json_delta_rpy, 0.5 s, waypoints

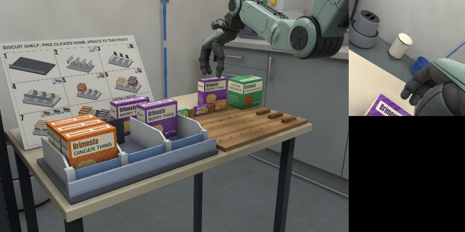R 743 101 926, 0 0 -100, 97 24 0, 53, tips 20 20 149, 31 92 150, 8 92 150, -14 48 80. Base. Camera -405 565 1151, 92 -25 -31, -27 -96 -1

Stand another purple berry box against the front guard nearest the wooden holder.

{"arm": {"position": {"x": -1.3, "y": 0.0, "z": -33.8}, "grip": 0.28, "thumb": {"thumb_x": 0.1, "thumb_y": 12.6, "thumb_z": 0.0}, "index": {"index_x": 0.0, "index_y": -9.5, "index_z": 0.0}, "middle": {"middle_x": 0.0, "middle_y": -11.9, "middle_z": 0.0}, "ring": {"ring_x": 0.0, "ring_y": 0.0, "ring_z": 0.1}}, "base": {"forward": -0.2, "left": 0.0, "turn_left": 0.0}}
